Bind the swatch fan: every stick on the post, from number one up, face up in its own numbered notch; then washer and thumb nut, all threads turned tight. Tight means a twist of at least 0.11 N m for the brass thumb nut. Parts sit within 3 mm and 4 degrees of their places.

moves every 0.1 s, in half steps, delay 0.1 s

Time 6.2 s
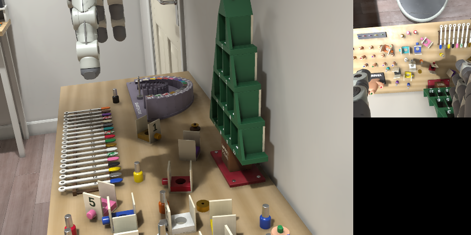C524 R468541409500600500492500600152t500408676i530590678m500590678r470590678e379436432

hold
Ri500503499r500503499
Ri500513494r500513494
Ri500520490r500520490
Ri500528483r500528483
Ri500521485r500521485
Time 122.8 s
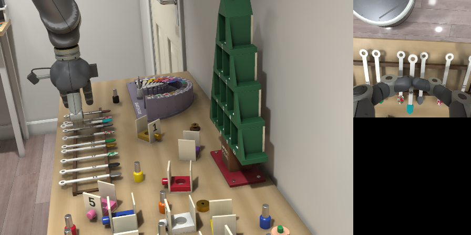C524 R430619512500600501480499598001t500486658i530620661m500511660r470620661e388462492

hold
hold
R505478506t500502499i500497502m500497499r500497502
R512454516i500494505m500496498r500494505
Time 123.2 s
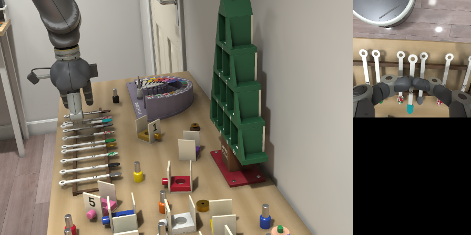C524 R430618512500600501480499598001t500486658i530619661m500511660r470619661e387461492

R526432536i500492506r500492506
R542422557499498501500i500492505r500492505
R558442580499496501500i500496503r500496503e488512522
R569470597500496500500i500495503r500495503e508540541
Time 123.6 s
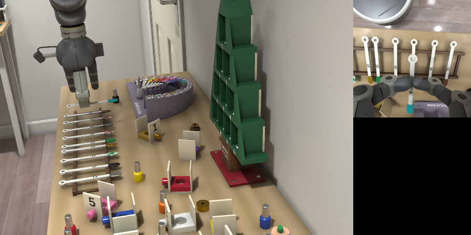C524 R435605519500600501479499598001t500486658i530611667m500510660r470611667e382457490

R574490603499496499500
R574498603499496499500
R573500602500496500500
R573502599500494500500
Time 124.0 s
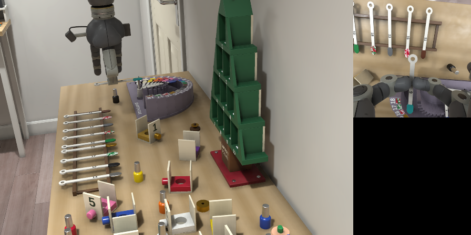C524 R451601541500600500476500597001t500486658i530607670m500510660r470607670e387469500

R568502590
R561502583501496499500i500499501r500499501e536584527
R553506574e535586522
R546516564e539588516
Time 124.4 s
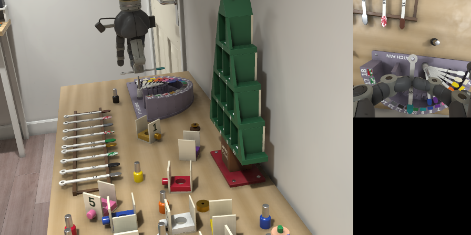C524 R467601564499600499472501596001t500486658i530606671m500510660r470606671e398493509

R535522547504498499500e534574510
R520524525e521548505
R508520509
R503518503501500499500
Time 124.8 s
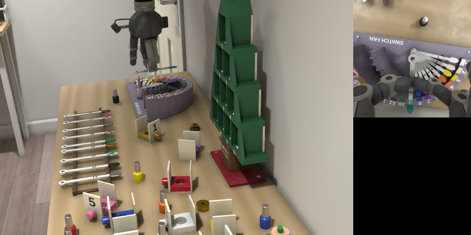C524 R473605572500600500471500596001t500486658i530606671m500510660r470606671e403506510

R501516501
R500512500
R500508500
R500506500
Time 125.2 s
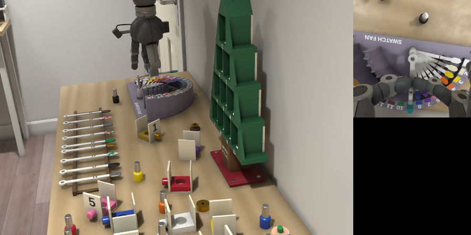C524 R473609573500600500471500596001t500486658i530606671m500510660r470606671e404507511

hold
R501502499
hold
hold
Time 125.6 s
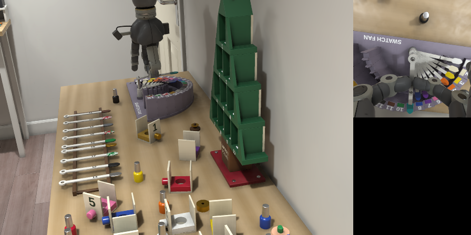C524 R474609573500600500471500596001t500486658i530606671m500510660r470606671e404508511

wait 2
R499500501
R499502501
R500504500
R499504499
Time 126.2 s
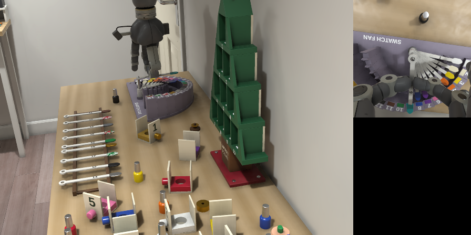C524 R474610573500600500471500596001t500486658i530606671m500510660r470606671e404508511

R499504499
R500504500
R500504500
hold
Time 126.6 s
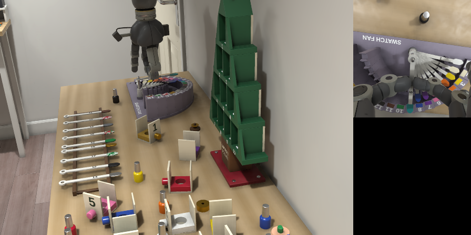C524 R473611573500600500471500596001t500486658i530606671m500510660r470606671e404508511

hold
R500500500
hold
hold
R500506500
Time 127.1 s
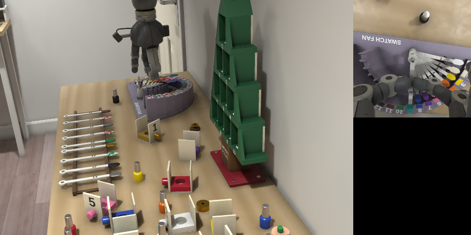C524 R473611573500600500471500596001t500486658i530606671m500510660r470606671e404509511

R500512500
R501518499
R501520499
R500518500
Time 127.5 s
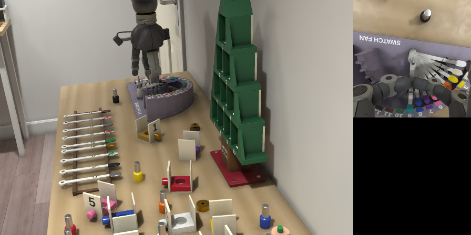C524 R474615573500600500471500596001t500486658i530606671m500510660r470606671e405511511

R500514500
R500510500
R500506500
R500504500
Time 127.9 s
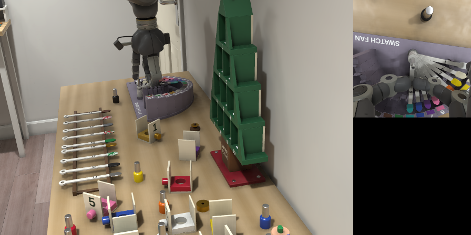C524 R474617573500600500471500596001t500486658i530606671m500510660r470606671e405513511

R500504500
hold
hold
Rt500503498m500497499
hold
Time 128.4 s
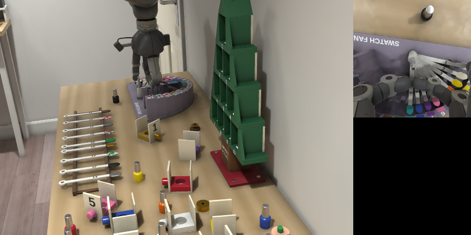C524 R474618573500600500471500596001t500486658i530606671m500510660r470606671e405513511

Rt500502498m500498499
Rt500501500m500499500
Rt500499500m500501500
R500500500500502500500t500497501m500502500
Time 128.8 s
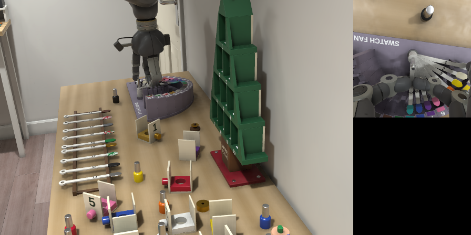C524 R474618573500600500471500596001t500486658i530606671m500511660r470606671e405513511

R500496500t500498500
R500478500i500508494m500502500r500508494
R500456500i500513491r500513491
R497438494i500515489r500515489
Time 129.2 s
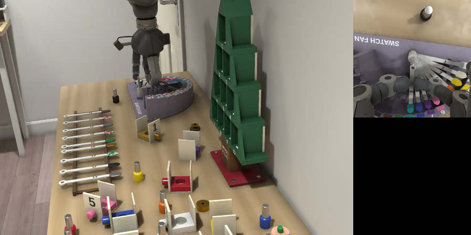C524 R474614573500600500472500596005t500485658i530609669m500513660r470609669e404510511

R492434486i500511492r500511492
R483454467i500507494r500507494
R471482442499502501500
R462496424
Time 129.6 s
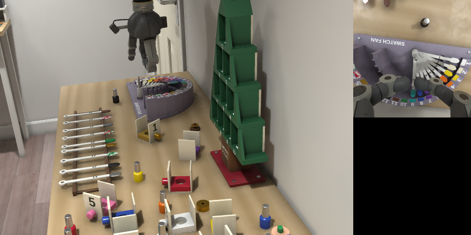C524 R472603569500600500472500596005t500485657i530623659m500513660r470623659e401498509

R456498415500502500500e462418480
R451498406500504500500
R446500395
R443500386499504501500
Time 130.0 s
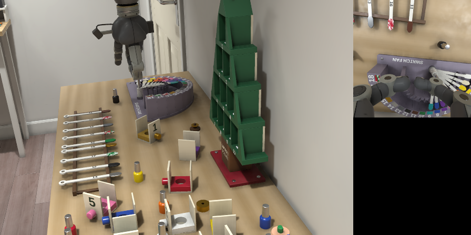C524 R461603548501600501475499597005t500485657i530624657m500513660r470624657e392475502

R439500382
R438500380496504501500e473436457
R438500380496504501500e475444455
R439504382499504501500e483450450
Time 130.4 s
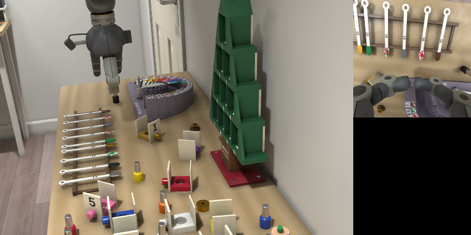C524 R447603522501600501477500597005t500485657i530624657m500513660r470624657e386459491

R443514386499504501500e493462454
R451532401e510482469
R463564428497502503500
R476580454
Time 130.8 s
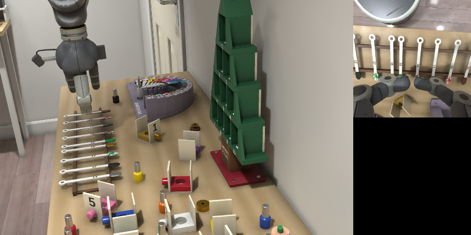C524 R436608499501600501479499598005t500485657i530624657m500513660r470624657e389455483

R488570478
R496544493
R499520499
hold
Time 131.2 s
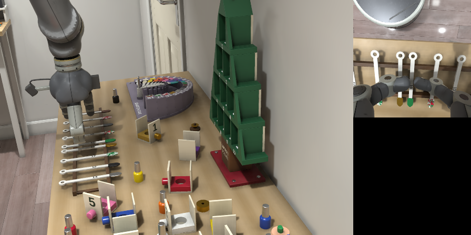C524 R433621494500600500480500598005t500485657i530624657m500513660r470624657e397461485

hold
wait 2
R500508500503500500500
R500514500
R501514499
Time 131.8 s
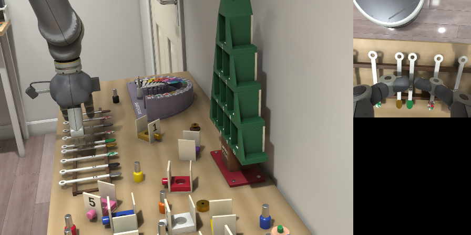C524 R433623494500600501480499598005t500485657i530624657m500513660r470624657e399462484

R501510501
R500506500
hold
hold
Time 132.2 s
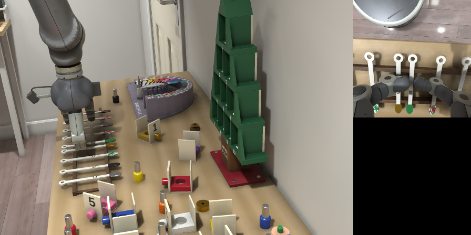C524 R433625494500600501480499598005t500485657i530624657m500513660r470624657e400463484

Rt500500501
Rt500504501m500495500
hold
Rt500505500m500495499
Rt500500499m500498498
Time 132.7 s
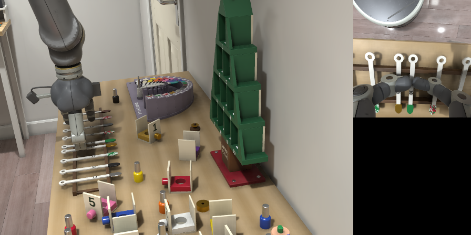C524 R433624494500600501480499598000t500487659i530624657m500511661r470624657e400463484

R500500500i500498502m500498498r500498502
R500494500i500497503r500497503
R500486500i500496503r500496503
R500474500i500498502r500498502
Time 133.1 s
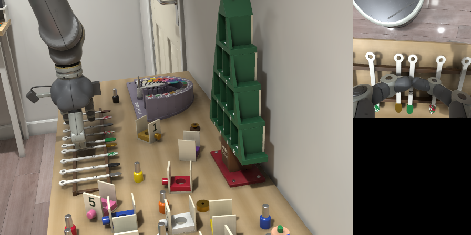C524 R433623494500600501480499598001t500486658i530622660m500510660r470622660e399462484

R500468500r500499501
R500478500i500499501r500499501
Ri500500499r500500499
Ri500500499r500501499
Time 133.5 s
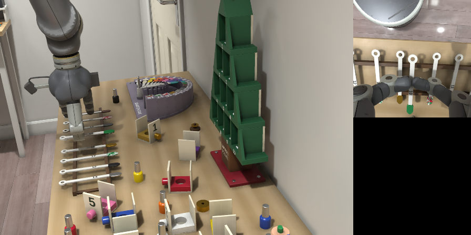C524 R433618494500600501480499598001t500486658i530620661m500510660r470620661e396459483

Ri500499500r500499500
R500496500t500502499i500499501m500497499
R503478506i500497503m500496498r500494505
R509458516500502500500i500495504r500494504
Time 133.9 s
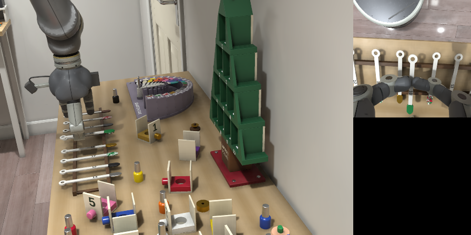C524 R434617495500600501480499598001t500486658i530619661m500510660r470618662e394458482

R520434539i500492506r500493505e450476505
R532422561500502500500t500503499i500492506r500492505e446480512
R544440585i500492505
R553470601497502500500i500493504r500495504
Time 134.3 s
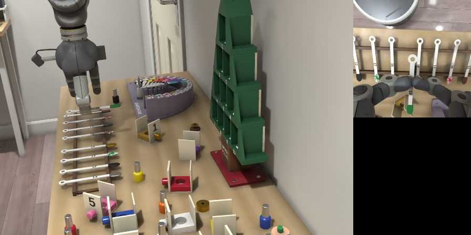C524 R440602507500600502481498598001t500486658i530610668m500510660r470609668e385454485

R560490608497504500500
R560498611500504500500
R557500608501504499500e519562553
R557502608e519566553
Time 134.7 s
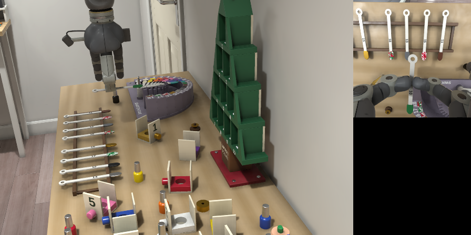C524 R453601531500600500484500599001t500486658i530606670m500510660r470607670e388466497

R557502611501502499500e525572548
R557502608501504499500e531578542
R553500598e533580535
R552500591501502499500
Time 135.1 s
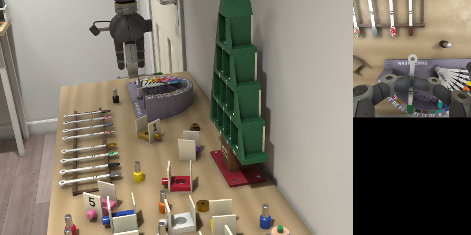C524 R465601555500600499486501599001t500486658i530606670m500510660r470607671e394484507

R545508581501502499500
R537518566
R525522545503502500500
R513522523
